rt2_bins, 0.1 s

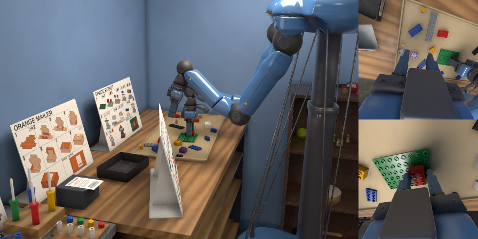R 509 -192 34, 0 0 -100, -6 -100 0, 43. L 563 58 207, 27 -9 -96, -1 -100 9, 44. Base. Camera 251 1839 706, 15 -95 -28, -99 -16 0

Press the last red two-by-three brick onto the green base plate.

0 129 129 135 128 128 127 138 128 128 128 128 128 128 136 128 128 128
